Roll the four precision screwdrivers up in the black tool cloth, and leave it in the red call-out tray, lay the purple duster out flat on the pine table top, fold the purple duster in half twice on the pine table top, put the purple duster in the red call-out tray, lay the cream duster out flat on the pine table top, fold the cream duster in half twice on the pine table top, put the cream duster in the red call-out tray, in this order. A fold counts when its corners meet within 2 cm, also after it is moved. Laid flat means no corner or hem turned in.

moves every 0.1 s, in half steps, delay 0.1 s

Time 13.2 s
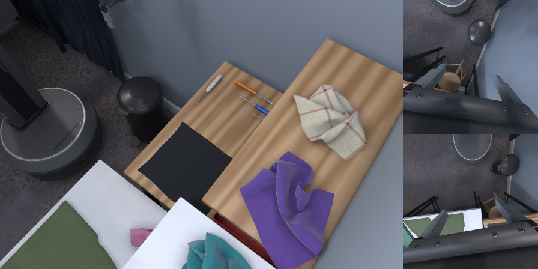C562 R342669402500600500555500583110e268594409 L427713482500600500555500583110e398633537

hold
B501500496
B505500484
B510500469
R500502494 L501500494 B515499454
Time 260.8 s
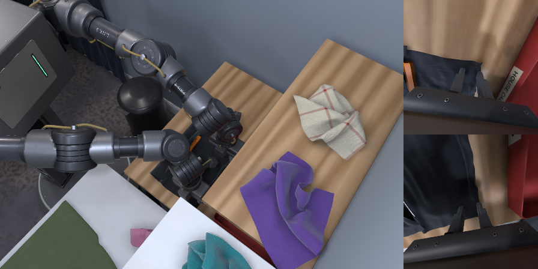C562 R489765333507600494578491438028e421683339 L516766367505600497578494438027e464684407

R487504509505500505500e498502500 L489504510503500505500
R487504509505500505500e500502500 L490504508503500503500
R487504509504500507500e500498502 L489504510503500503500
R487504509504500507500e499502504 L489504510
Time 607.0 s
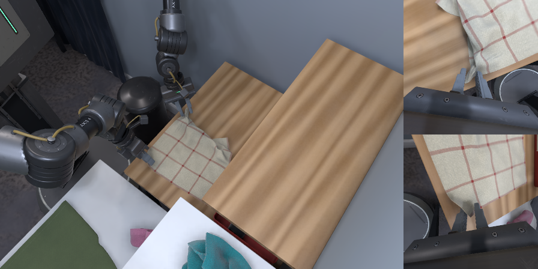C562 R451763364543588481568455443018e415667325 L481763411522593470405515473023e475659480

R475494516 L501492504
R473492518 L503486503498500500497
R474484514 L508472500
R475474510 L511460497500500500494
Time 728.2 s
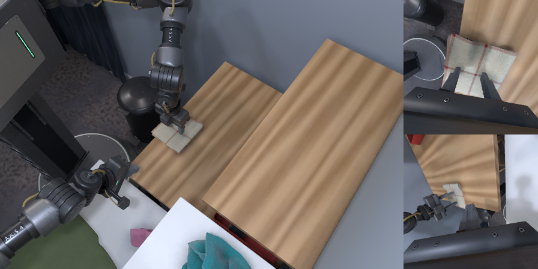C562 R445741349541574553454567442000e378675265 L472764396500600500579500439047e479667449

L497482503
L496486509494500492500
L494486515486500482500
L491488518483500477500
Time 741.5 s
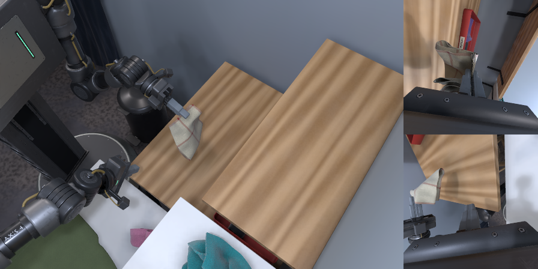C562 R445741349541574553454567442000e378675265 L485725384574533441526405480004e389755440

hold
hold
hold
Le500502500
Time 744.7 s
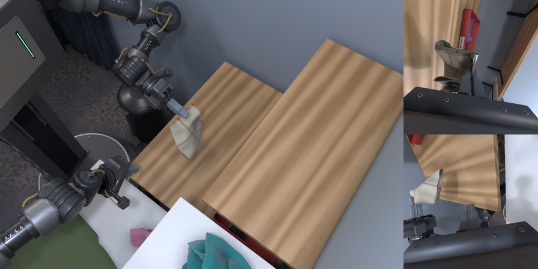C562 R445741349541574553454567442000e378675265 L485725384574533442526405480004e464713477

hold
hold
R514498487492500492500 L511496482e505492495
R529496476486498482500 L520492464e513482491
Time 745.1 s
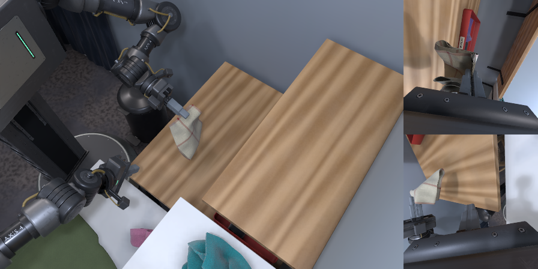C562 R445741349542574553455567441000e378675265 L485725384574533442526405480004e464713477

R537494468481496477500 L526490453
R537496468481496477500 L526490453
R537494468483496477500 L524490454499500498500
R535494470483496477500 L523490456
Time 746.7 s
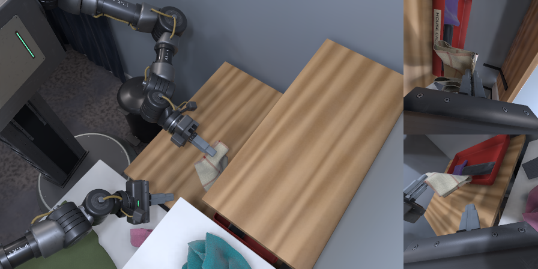C562 R475737323582551527504542409000e373681264 L506720347576528441522404482004e470704456

R521496481489498485500 L513498474
hold
hold
hold
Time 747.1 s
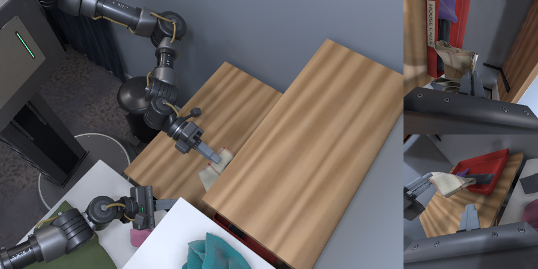C562 R478736320585547525507537407000e373683264 L508720344576528441522404483004e470705453

R500500500
hold
hold
hold
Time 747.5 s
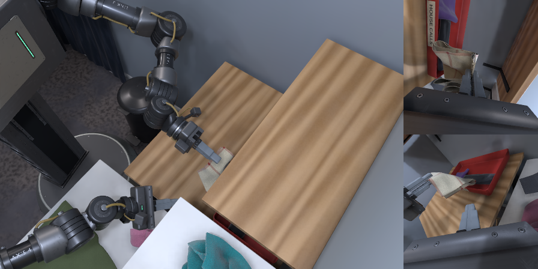C562 R478736320585547525507537407000e373683264 L507720344576528441522404483004e470705454

hold
R500498502 L500498500
Re502498499 L500498500e502504500
Re503500497 Le504510501
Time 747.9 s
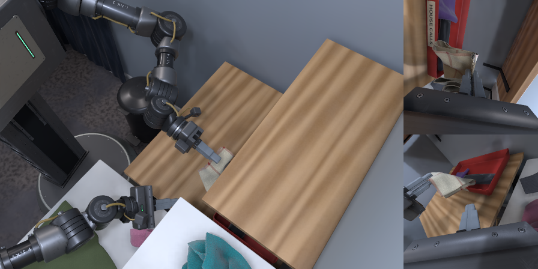C562 R478736321585547525507537407000e373682264 L507720344576528441522404483004e470705454

Re501504496 L500498500e504518501
Re499508496 Le504522501
Re499510496 Le502526500
Re499512496 Le502532500
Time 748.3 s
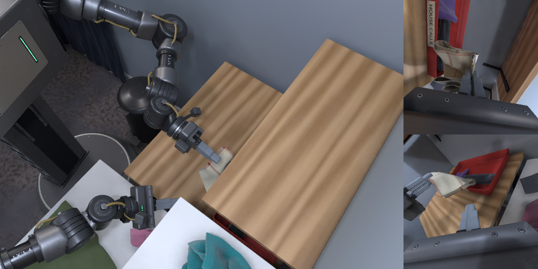C562 R478736321585547525507537407000e373684263 L508720344576528441522404483004e470709454

Re499512496 Le502536499
R500498500e499514496 Le501540496
Re499512496 Le501540496
Re499512496 Le500544494
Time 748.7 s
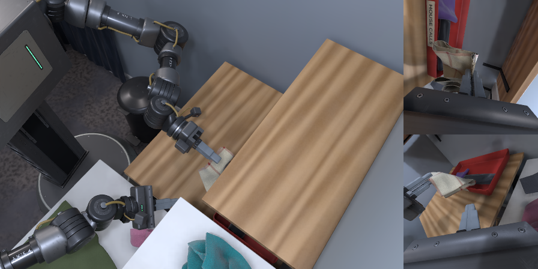C562 R478736321585547525507537407000e373687262 L507720344576528441522404483004e471717453

Re500514498 Le498548491
Re500514498 Le495552486
Re500512498 Le496550484
R500500500e500512498 Le494548482
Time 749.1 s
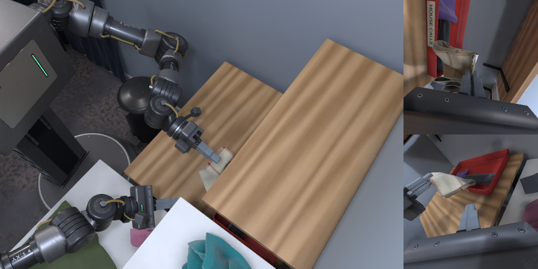C562 R478736321585547525507537407000e373690261 L508720344576528441522404483004e470727450

R500500500e500512500 Le494542482
Re500510500 Le496536484
Re500508500 Le497528487
L500500502
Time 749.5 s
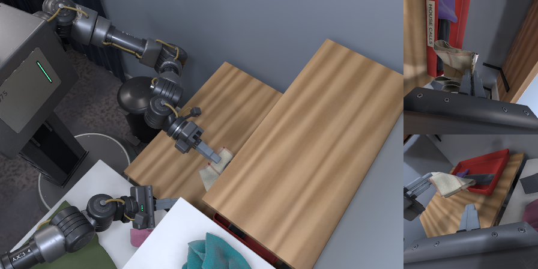C562 R478736321585547525507537407000e373692261 L508720344576528441522404483004e469735447

R500500500e500504500 Le499512496
hold
hold
hold
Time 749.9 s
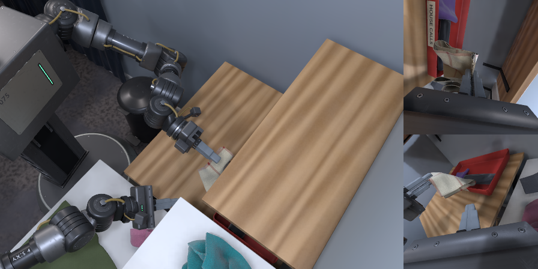C562 R478736320585547525507537407000e373692261 L507720344576528441522404483004e468737446

L500500500
hold
hold
hold
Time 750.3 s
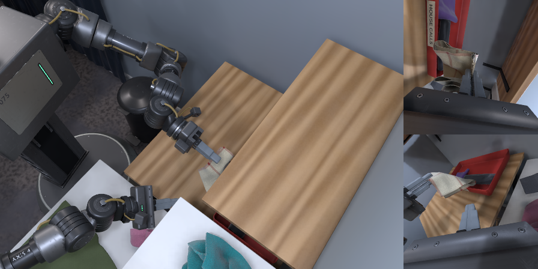C562 R478736320585547525507537407000e373692261 L507720344576528441522404483004e468737446

hold
hold
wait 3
L516500485500502498500
L534502471499504498500
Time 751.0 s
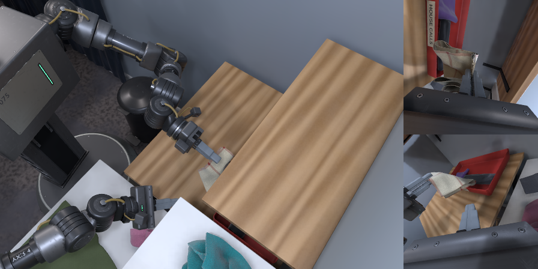C562 R478736321585547525507537407000e373692261 L508720343576528441522404483004e469736446

L544502464
L544504464499504498500
L542502463499504498500
L542500463
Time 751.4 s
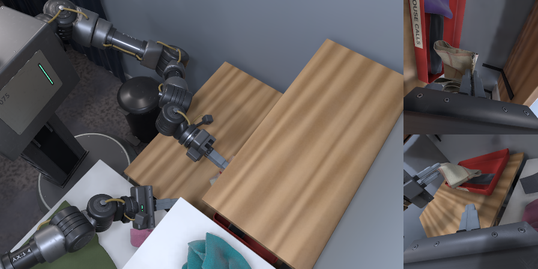C562 R478736320585547525507537407000e373692261 L518721336575526439520403483004e471730443

L540502463498504500500
L541502461499504498500
L542502463499504498500
L542502463499504498500
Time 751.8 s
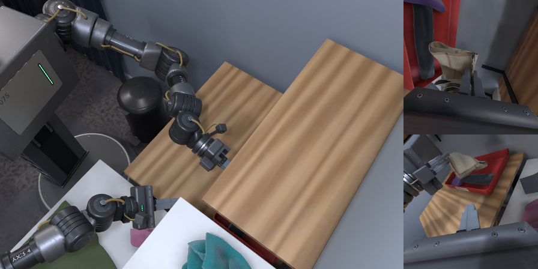C562 R478736320585547525507537407000e373692261 L527721328573525437519403483004e471727436

L542502465
L540504465499504498500
L537504468499504498500
L534506471499504498500
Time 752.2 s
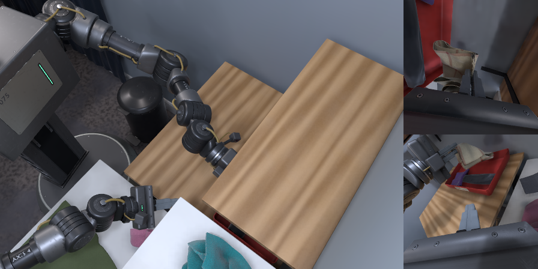C562 R478736320585547525507537407000e373692261 L535722321572524435517403484004e470723429

L531506475499504498500
L529508476498506500500
L529508476496506499500
L531506477497504497500
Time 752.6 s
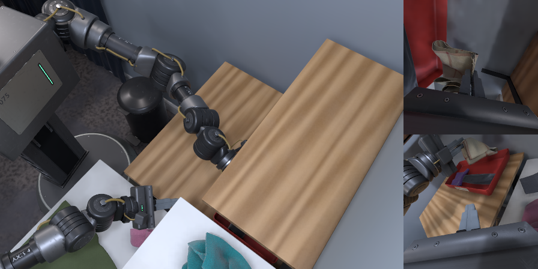C562 R478736320585547525507537407000e373692261 L541723316570522432516403484004e469720424

L528508478499504498500
L526510480499504498500
L520512485
L513516489
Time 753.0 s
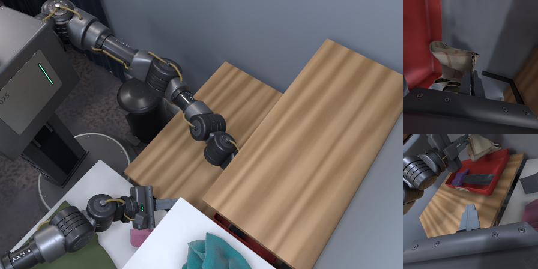C562 R478736320585547525507537407000e373692261 L547726311568520430514402485004e465715414

L508518492
L507518496500500500500
L505518495
L505518497
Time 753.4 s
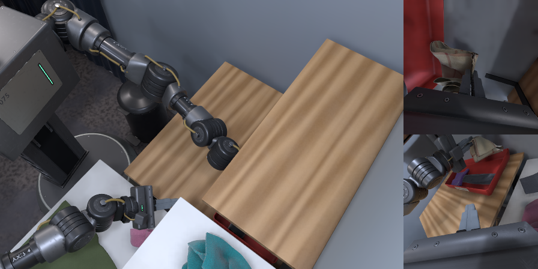C562 R478736320585547525507537407000e373692261 L549730310568520430514402485004e463714409

L503516497
L502514499
L502514500
L500514500
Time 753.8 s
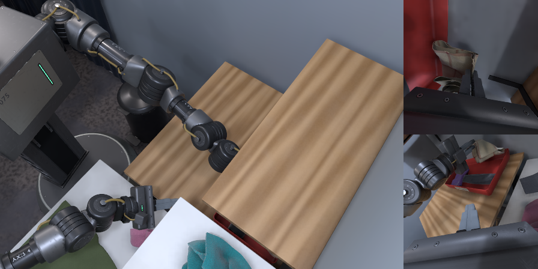C562 R478736320585547525507537407000e373692261 L549733310568520430514402485004e461714407

L500514500
L500510500
L500506500
hold
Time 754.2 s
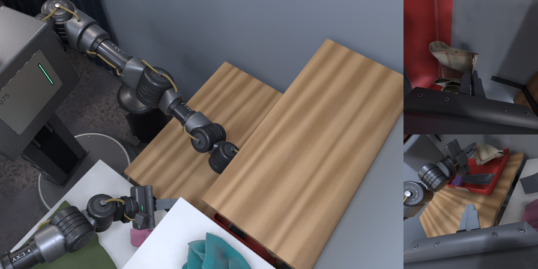C562 R478736320585547525507537407000e373692261 L549735309568520430514402485004e460715405

hold
L500500502
hold
hold
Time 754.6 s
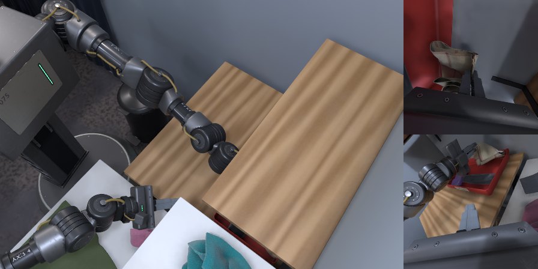C562 R478736320585547525507537407000e373692261 L549735310568521430514402485004e460715406

hold
hold
hold
hold
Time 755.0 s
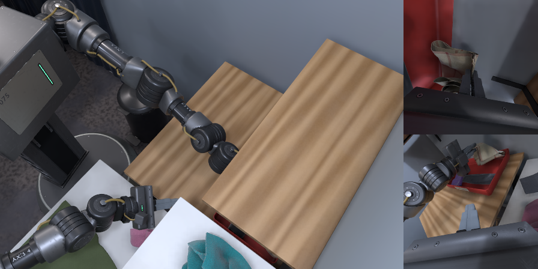C562 R478736320585547525507537407000e373692261 L549735310568521430514402485004e460715406

L500504500495500505500
L500508502491498510500
L500510502489496512500
L500510502489496512500
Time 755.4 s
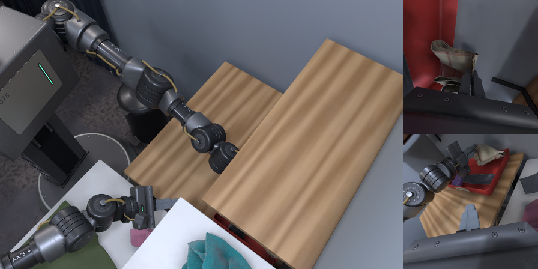C562 R478736320585547525507537407000e373692261 L549737310568521430520402490004e460716405

L500510502489496512500
L500508502489496512500
L497508503489496510500
L497506503491496510500
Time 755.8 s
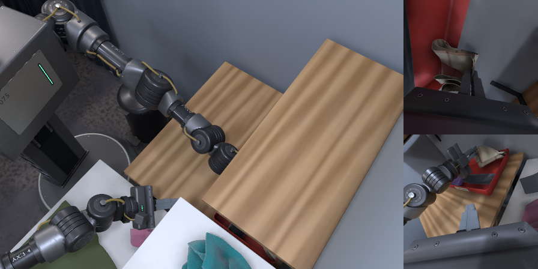C562 R478736320585547525507537407000e373692261 L549739310568521430527404498004e459717406

L497506505491496510500
L497506505491496510500
L496506507491496510500
L496504507493496511500
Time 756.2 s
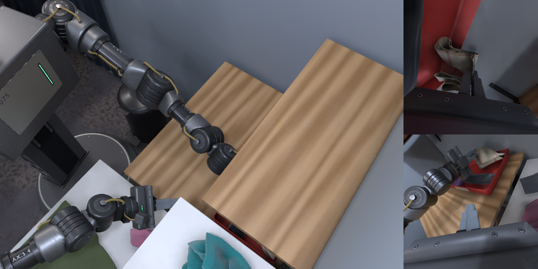C562 R478736320585547525507537407000e373692261 L548740311569522431534406504004e460720408

L494504507493496511500
L492504508495496511500
L491504510498496510500
L491502512498496510500
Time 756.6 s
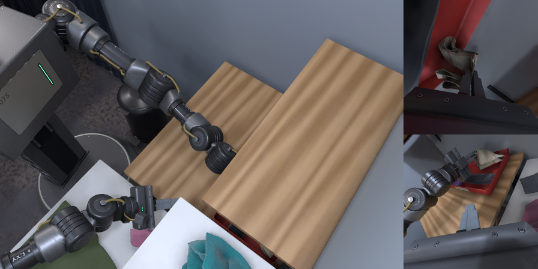C562 R478736320585547525507537407000e373692261 L547741313569525432541409508004e461724411

L491504512495496511500
L491502512496496509500
hold
L497500503
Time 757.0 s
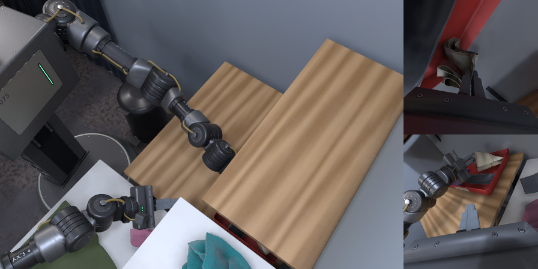C562 R478736321585547525507537407000e373692261 L545741315569527433546412512004e462727415

L500500500500500502500
hold
hold
hold
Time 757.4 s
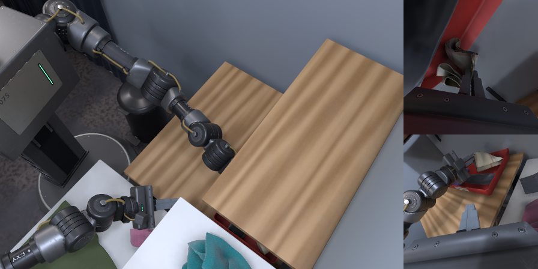C562 R478736320585547525507537407000e373692261 L545742315569528433547412512004e462727415

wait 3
L492502506503498503500
L486504513506498508500
L485504517508498508500
L487504517508498508500
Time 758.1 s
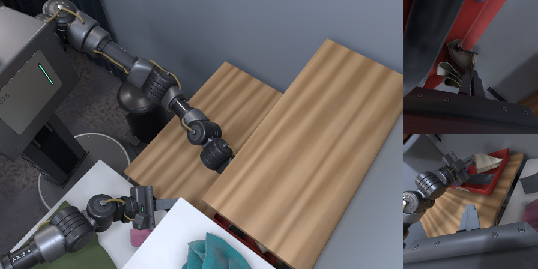C562 R478736320585547525507537407000e373692261 L543742317568533435550414509004e463728417

L486506515508498508500
L488508514508498510500
L490508514508498510500
L490508514508498508500
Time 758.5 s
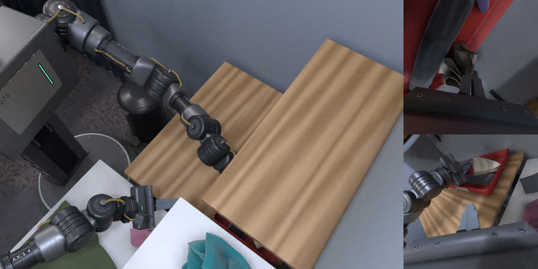C562 R478736320585547525507537407000e373692261 L541744320567541438555417505004e463729419

L490508514508498508500
L491508512508498508500
hold
hold
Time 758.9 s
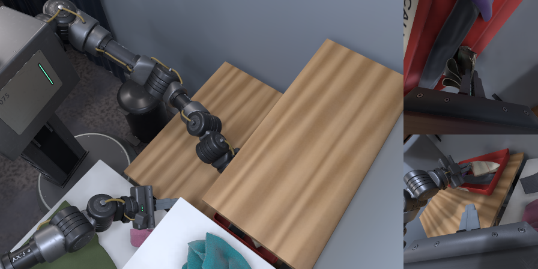C562 R478736320585547525507537407000e373692261 L539745322566547441559419501004e464729420

hold
L496500507503500503500
L494502515507498506500
L493504519508498508500
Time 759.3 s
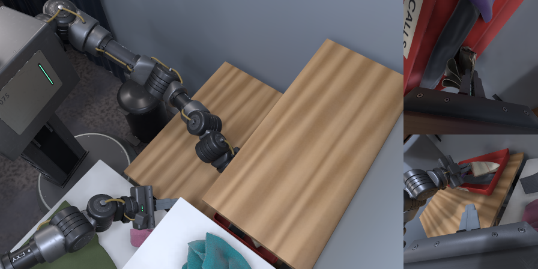C562 R478736320585547525507537407000e373692261 L539745324565549442560420500004e464729421

L494506517508500508500
L496506516509502506500
L500508516511502505500
L502508517512502503500
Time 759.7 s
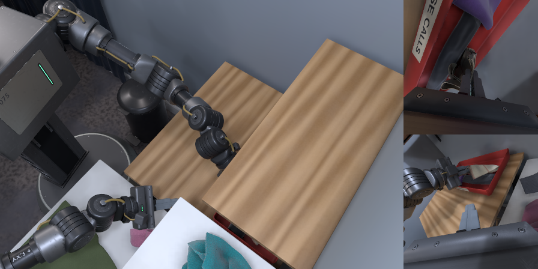C562 R478736320585547525507537407000e373692261 L538747327563556445564423495004e465728421

L502508517512502503500
L502508517512504503500
L502508517512504503500
L503506511
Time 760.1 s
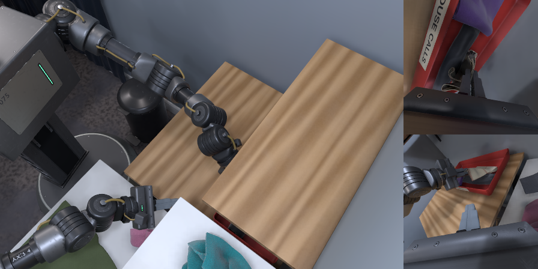C562 R478736320585547525507537407000e373692261 L538748330560561449565425487004e466726422

L501502504
hold
hold
hold
L499496498503498505500
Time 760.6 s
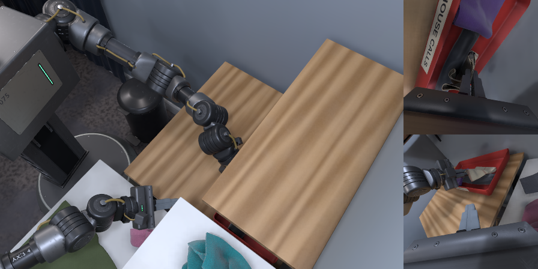C562 R478736320585547525507537407000e373692261 L538749331560562449565425486004e466726422

L498492493504496509500
L495488488504496509500
L492488490506496510500
L494488492506494510500
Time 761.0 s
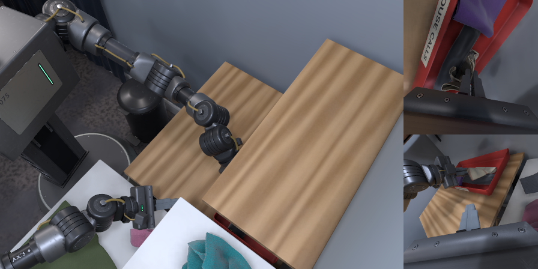C562 R478736320585547525507537407000e373692261 L538747329558566452569429486004e465722418

L496488491505494512500
L496490491505496512500
L494488490504496509500
L494488492504494509500
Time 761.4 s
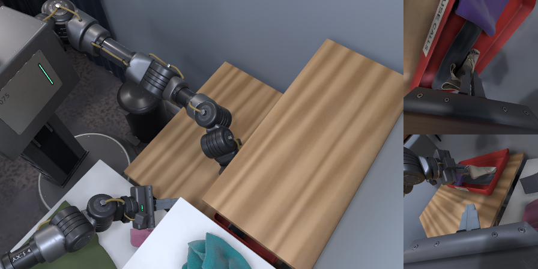C562 R478736320585547525507537407000e373692261 L537745327554572457575435486004e464715412

L494488492504496509500
L497492495502498507500
hold
hold
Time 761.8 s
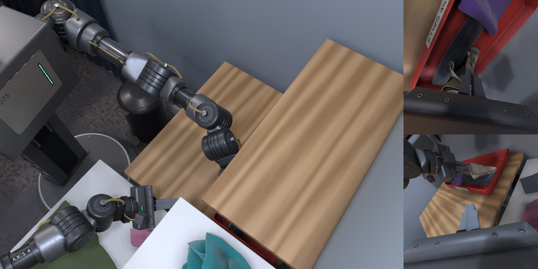C562 R478736320585547525507537407000e373692261 L536743326551576459578439487004e463708407

hold
hold
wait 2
L497502503501498502500
L492504506501496504500
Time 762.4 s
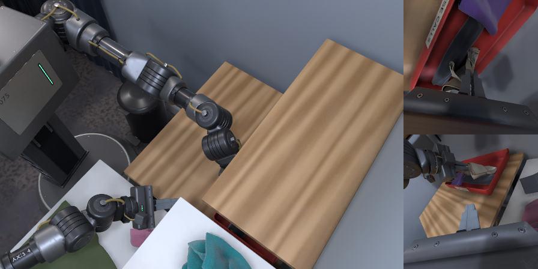C562 R478736320585547525507537407000e373692261 L536744326551576460579440487004e463708407

L490504508500496506500
L491506510500496506500
L493506511500496506500
L493510511502496507500
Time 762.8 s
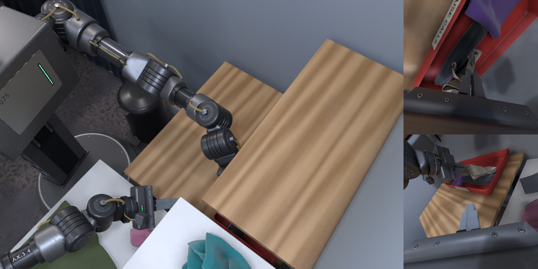C562 R478736320585547525507537407000e373692261 L534745328550578461581442489004e463709408

L494510509
L492510506501498504500
L495506505501498504500
hold
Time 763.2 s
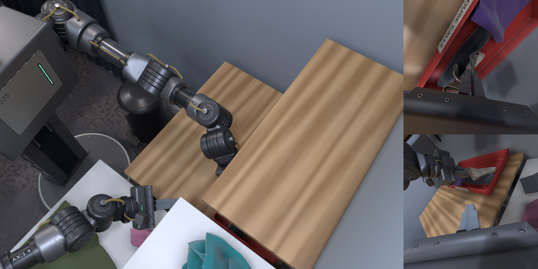C562 R478736320585547525507537407000e373692261 L533747329548580463583445490004e463710408

hold
hold
hold
L500500502
hold
